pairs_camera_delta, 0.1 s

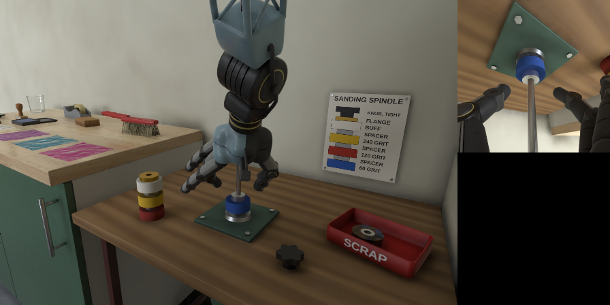R 18 67 628, -6 68 73, -100 -8 -1, 73, tips 0 -52 176, 30 112 167, 0 44 178, -30 112 167. Base. Camera 335, 0 -96 -28

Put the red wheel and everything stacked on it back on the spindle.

position x=+0 y=-51 z=-15 rotation rx=-0.3 ry=-0.1 rz=+0.3 grip=+2 thumb thumb_x=+0 thumb_y=+1 thumb_z=+0 index index_x=+0 index_y=+11 index_z=-8 middle middle_x=+0 middle_y=+2 middle_z=+0 ring ring_x=+0 ring_y=+11 ring_z=-8 | base forward=+0 left=+0 turn_left=+0.0
